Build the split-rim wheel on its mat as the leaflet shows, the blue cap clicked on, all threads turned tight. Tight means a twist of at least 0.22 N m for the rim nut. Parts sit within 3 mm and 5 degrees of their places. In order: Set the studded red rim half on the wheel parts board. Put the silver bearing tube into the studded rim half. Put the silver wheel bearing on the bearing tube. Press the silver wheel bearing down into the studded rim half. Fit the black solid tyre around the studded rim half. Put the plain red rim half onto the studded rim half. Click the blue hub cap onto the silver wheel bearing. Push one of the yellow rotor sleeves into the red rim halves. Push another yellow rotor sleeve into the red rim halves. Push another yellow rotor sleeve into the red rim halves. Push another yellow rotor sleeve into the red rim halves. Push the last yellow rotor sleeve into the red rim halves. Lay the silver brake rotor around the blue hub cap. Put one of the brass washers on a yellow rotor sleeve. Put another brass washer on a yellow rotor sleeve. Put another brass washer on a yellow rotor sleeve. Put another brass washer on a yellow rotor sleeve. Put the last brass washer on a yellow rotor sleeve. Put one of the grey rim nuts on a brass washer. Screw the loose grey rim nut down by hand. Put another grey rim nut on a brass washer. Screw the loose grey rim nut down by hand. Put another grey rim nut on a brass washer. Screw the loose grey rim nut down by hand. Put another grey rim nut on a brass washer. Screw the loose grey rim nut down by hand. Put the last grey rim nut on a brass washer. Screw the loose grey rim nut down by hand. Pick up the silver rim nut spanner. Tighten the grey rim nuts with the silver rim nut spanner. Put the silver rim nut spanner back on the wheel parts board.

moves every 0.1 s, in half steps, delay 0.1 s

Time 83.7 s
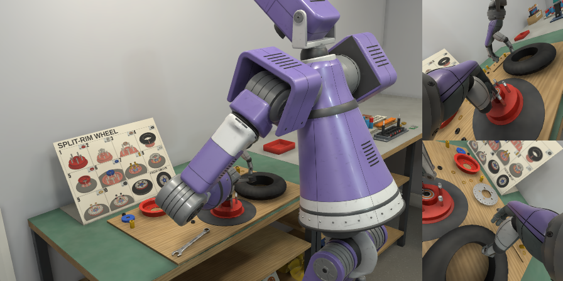C518 R520661627514599496405514527065t515506624i521587625m504587625r488588621e609590631 L506662582504594534516533407000t521456580i517453624m506456574r490460566e477613475

L486436488496498501500e468464497
L462454467489496502500e461448484
L440478447482496501500
L428494436479494501500i500501500
L426498435479494501500
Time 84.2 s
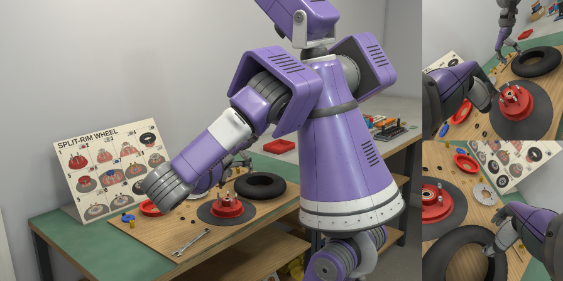C518 R520661627514599496405514527065t515506624i521587625m504587625r488588621e609590631 L497651574502597525518524405000t521455580i517452625m506456574r490460566e468599469

L425500433476494500500
L426500435476496500500
L430498442479496501500
L441500451483496502500
L456500461487496501500
